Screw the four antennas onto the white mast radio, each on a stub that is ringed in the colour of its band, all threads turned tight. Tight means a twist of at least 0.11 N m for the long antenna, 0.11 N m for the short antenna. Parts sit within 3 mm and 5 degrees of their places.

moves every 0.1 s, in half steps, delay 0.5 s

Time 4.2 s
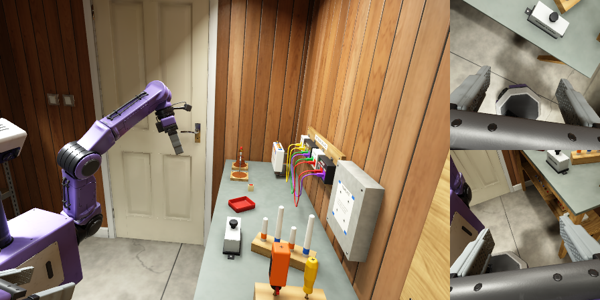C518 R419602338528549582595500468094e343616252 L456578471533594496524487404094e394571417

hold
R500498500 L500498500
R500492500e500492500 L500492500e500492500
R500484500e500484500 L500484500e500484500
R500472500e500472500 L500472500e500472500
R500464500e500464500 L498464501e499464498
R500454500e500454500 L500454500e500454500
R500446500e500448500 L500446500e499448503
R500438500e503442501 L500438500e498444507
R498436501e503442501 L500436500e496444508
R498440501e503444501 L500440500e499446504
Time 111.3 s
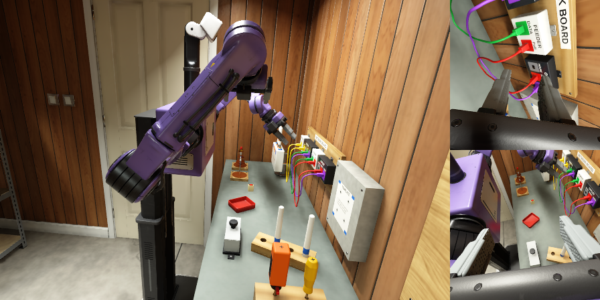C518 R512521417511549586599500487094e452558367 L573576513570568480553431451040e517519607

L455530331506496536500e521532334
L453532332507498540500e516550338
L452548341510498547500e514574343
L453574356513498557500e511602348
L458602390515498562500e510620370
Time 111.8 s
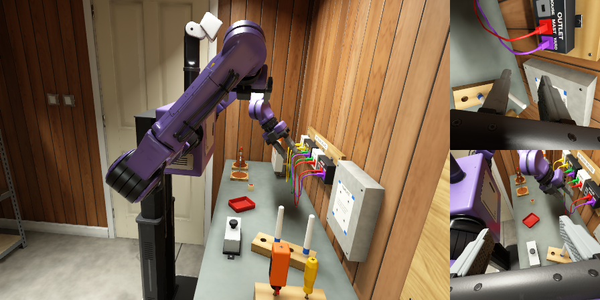C518 R511520417511549586599500487094e452558367 L566581482562577483564438454040e529508570

L466620431515500562500e512628401
L476614468512500553500
L486592490509500539500
L491558499504500524500
L496530501
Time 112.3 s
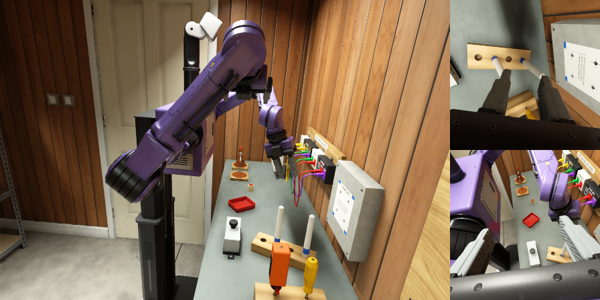C518 R511520417511549586599500487094e452558367 L556590449537593491581463454040e532519535

hold
hold
L500500500
hold
L500502500
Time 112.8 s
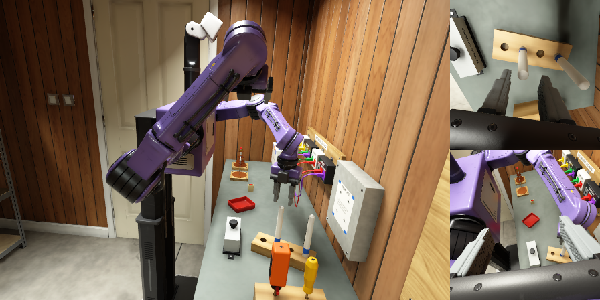C518 R512520417511549586599500487094e452558367 L552611440501600500588499453040e534540521

L498510501
L498522501
L496534501
L498540501e507532496
L498538501501500502500e508538497
L500530500e506534500
L501518502500500500500e505520502
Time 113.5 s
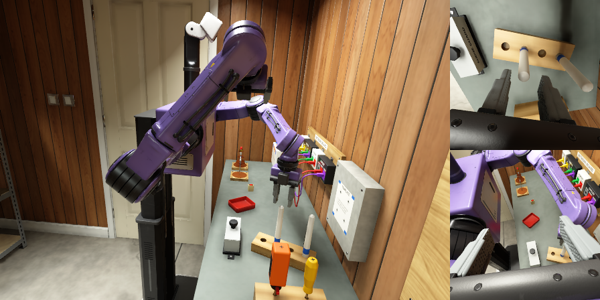C518 R511520417511549586599500487094e452558367 L551612440500600500588500453040e534541521

L500508500
hold
L500500500500500500460
hold
hold
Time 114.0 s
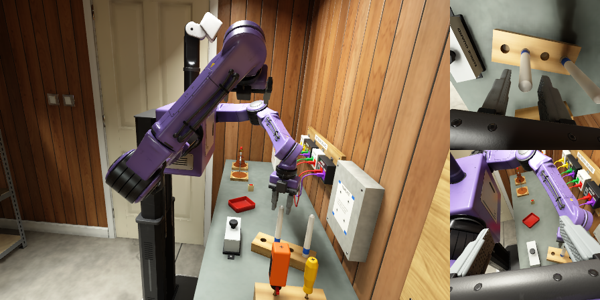C518 R512521417511549586599500487094e452558367 L551620440500600500588500453040e535547520

hold
hold
hold
L500484500500494500500
L500462500500484500500
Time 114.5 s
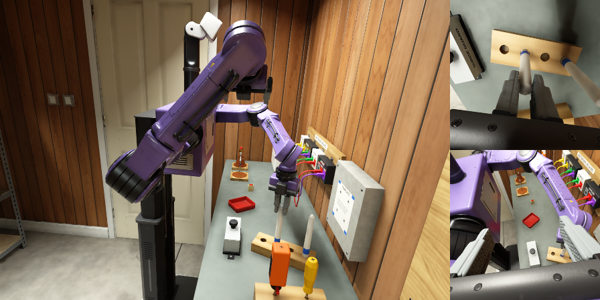C518 R511520417511549586599500487094e452558367 L551621440500600500588500453020e535548520

L500428500500468500500
L499396503500454500500
L499368511500438500500e486420515
L501350521500426500500e482410523
L503344539500416500500e483404537
L506348559500408500500e481398555
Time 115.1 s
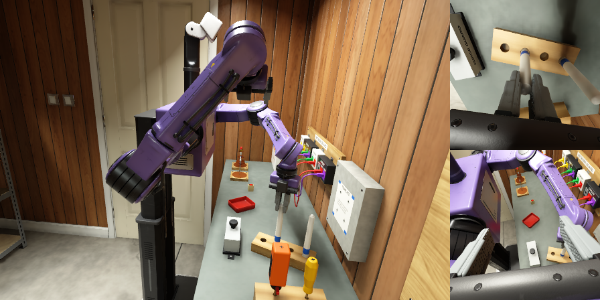C518 R512521417511549586599500487094e452558367 L551617440500600500590500457017e535547520

L509362588501402502500e482394578
L511382612501400502500e481396599
L514408635501400502500e479404619
L518432650501404502500e474418629
L519458660501410502500e471432637
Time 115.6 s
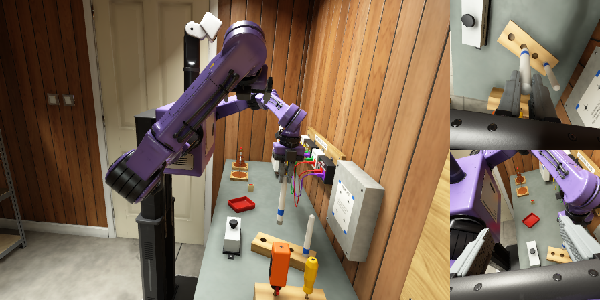C518 R511521416511549586599500487094e452558367 L551592442500600500600500498017e532530524

L518476665501416502500e465446639
L519490667503422501500e460460636
L520496669503424501500e454472632
L520500669503426501500e448482626
L518500669501426502500e442488621
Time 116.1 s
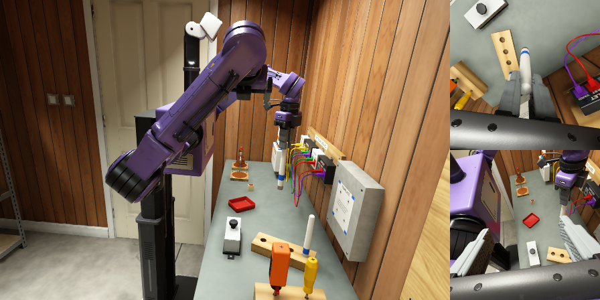C518 R511521417511549586599500487094e452558367 L554568468501600500573500569017e528509545

L518502669501426502500e438496616
L518502669500426500500e436504609
L519502667502426499500e445524612
L519502667503426501500e461554621
L520502669503426501500e473582625
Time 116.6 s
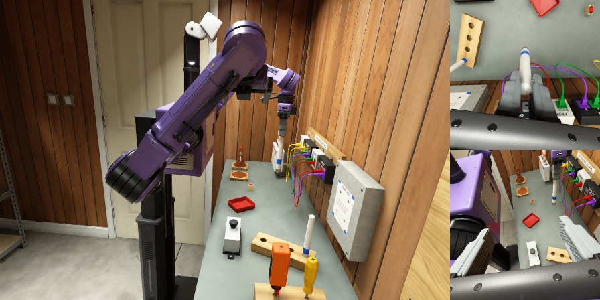C518 R512521417511549586599500487094e452558367 L559565503501600500524500597017e520501574

L520502671501426502500e476602622
L522504670501426502500e475612612
L520504671503426501500e472612596
L520504669503426501500e470606578
L520502669503426501500e464592561
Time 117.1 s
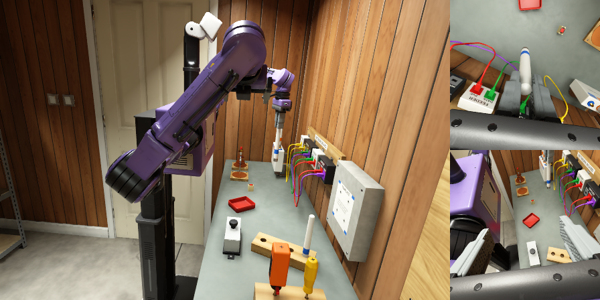C518 R511520417511549586599500487094e452558367 L562565537501600500471501596017e508503598

L520502669503426501500e462572545
L522502668503426501500e465558533
L520502671503426501500
L520502669502426499500
L520502669502426499500
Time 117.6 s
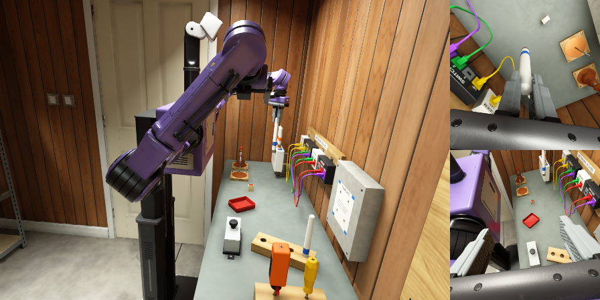C518 R512520417511549586599500487094e452558367 L567565572500600499426501568017e502525621

L520502669502426499500
L520502669503424501500
L522502668503424501500e518486492
L539502656503424501500
L557502635503426501500
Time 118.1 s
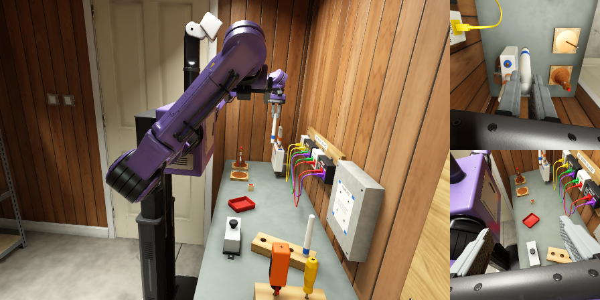C518 R512520417511549586599500487094e452558367 L571565607500600499402501521017e495538629

L572502598504436501500
L574504561504450499500
L558512529504466499500
L536518513504476499500
L515518506
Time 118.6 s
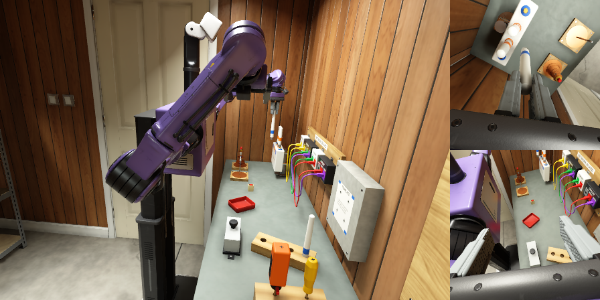C518 R511520417512549586599500487094e452558367 L577565641500600498406499467017e497537628

hold
hold
hold
L502500499500500500500
hold
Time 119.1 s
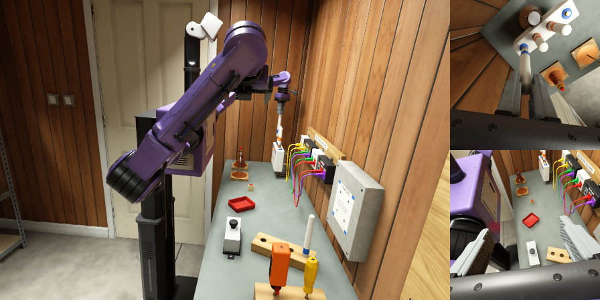C518 R512521416512549586599500487094e452558367 L588567651500600499420499440017e513530617

L500498500
hold
L498500501
L497506499
L499510498
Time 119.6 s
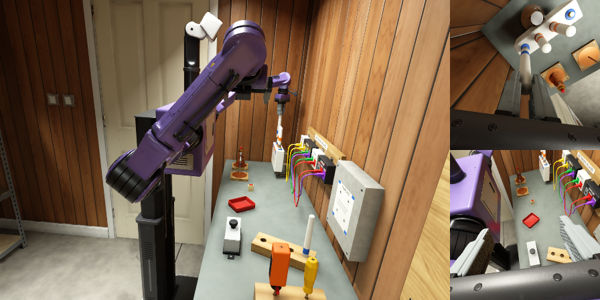C518 R512520417511549586599500487094e452558367 L589568651500600500421500438017e514530617

L499512498
L499510498
L500512500
L500510500
L500512500
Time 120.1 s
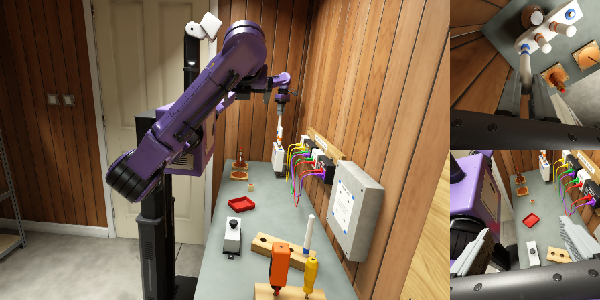C518 R511520417511549586599500487094e452558367 L589569651500600500421500438017e514530617

L500512500
L500512500
L498510501
L498500501
hold
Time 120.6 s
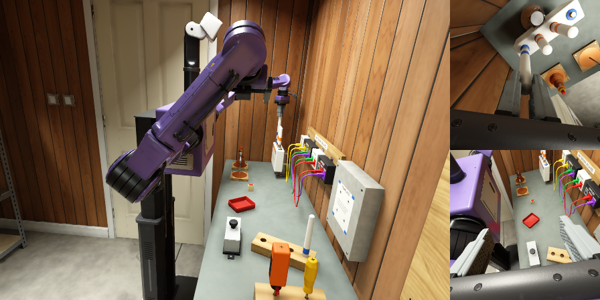C518 R511520417511549586599500487094e452558367 L589571651500600500421500438017e513531618

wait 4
L498500501500546500500
L498500501500592500500
L498500501500630500500
L498500501500640500500
L498500501500644500500e500518506
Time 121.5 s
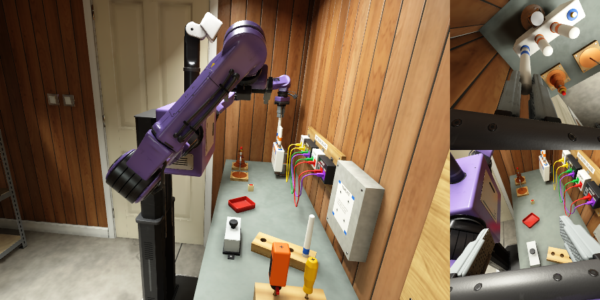C518 R512521417511549586599500487094e452558367 L589572651500600500421500438017e512532618

L498500501500644500500
L498500501500644500500
L498500501502644499500
L498500501502644499500
L498500501500644500500e501516504
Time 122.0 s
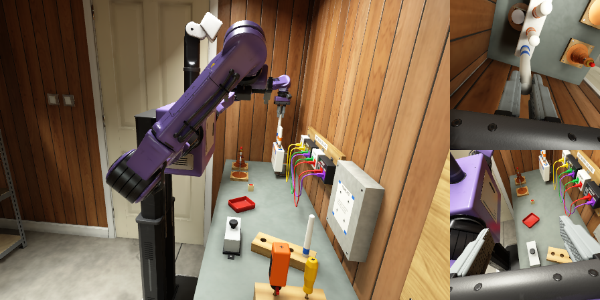C518 R512521417511549586599500487094e452558367 L589573651500600500400500505017e512533619

L498500501500644500500
L498500501500644500500
L498500501502644499500
L498500501502646499500
L498500501502646499500
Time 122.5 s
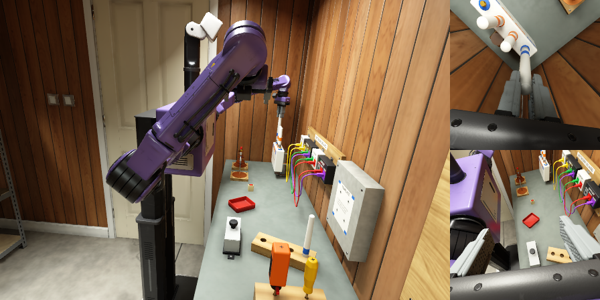C518 R512520417511549586599500487094e452558367 L589573651500600500454500589017e513536620

L498500501502644499500e504514505
L498500501502644499500
L498500501502644499500
L498500501502644499500
L498500501502644499500
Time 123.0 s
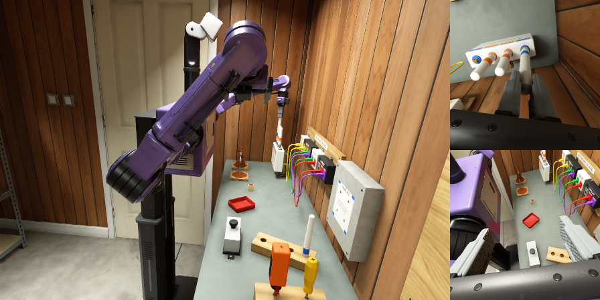C518 R512521417511549586599500487094e452558367 L589573651500600500554500584017e513538620

L498500501500644500500
L498500501500644500500e503514501
L498500501500644500500
L498500501500644500500
L498500501500644500500
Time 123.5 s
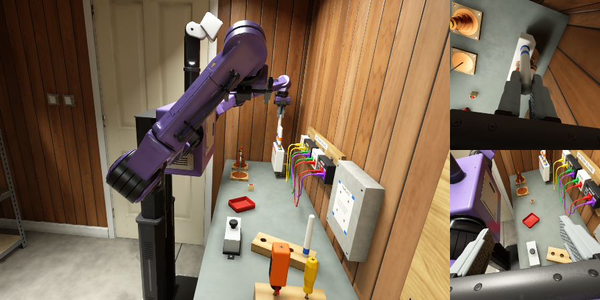C518 R512521417511549586599500487094e452558367 L589573651500600500600500495017e513540621

L498500501500638500500
L498498501500598500500
L498498501500554500500
hold
hold
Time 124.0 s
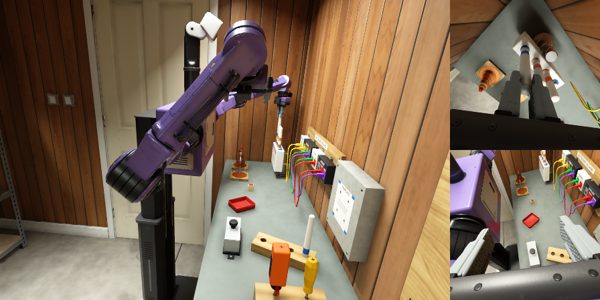C518 R512521417511549586599500487094e452558367 L589573651500600500546500411017e514542621

hold
hold
L498500501500500500512
hold
hold
